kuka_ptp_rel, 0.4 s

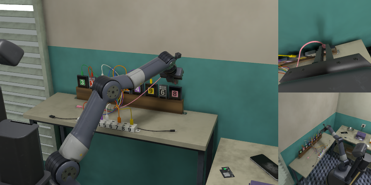R joints 32 44 32 23 65 -32, 699 -303 1037, 71 -2 -71, -3 -100 0, 10. Torso joints 305. Base. Camera -868 -686 1639, 87 32 -38, 34 -94 -2

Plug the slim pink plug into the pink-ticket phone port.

PTP_REL {A1 0.02, A2 -0.48, A3 2.49, A4 0.40, A5 -1.83, A6 -0.91}
GRIP(0.0)
